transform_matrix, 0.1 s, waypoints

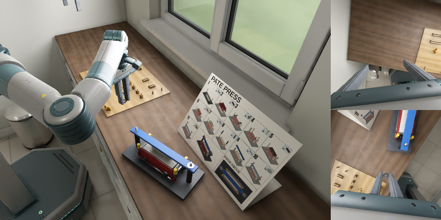R 385 -504 165, 1 1 -100, -100 -2 -1, 23. L 676 256 292, 0 0 -100, 0 -100 0, 128. Base. Camera -72 -1119 795, 56 48 -68, 65 -76 0
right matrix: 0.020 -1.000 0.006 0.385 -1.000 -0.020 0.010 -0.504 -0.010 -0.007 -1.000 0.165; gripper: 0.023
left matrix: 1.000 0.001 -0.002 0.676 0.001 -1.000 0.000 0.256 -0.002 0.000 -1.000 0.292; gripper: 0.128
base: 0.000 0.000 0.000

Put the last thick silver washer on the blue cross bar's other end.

right matrix: 0.025 -1.000 0.000 0.331 -1.000 -0.025 -0.007 -0.616 0.007 0.000 -1.000 0.186; gripper: 0.000
left matrix: 1.000 0.001 -0.001 0.676 0.001 -1.000 0.000 0.257 -0.001 0.000 -1.000 0.292
base: 0.000 0.000 0.001
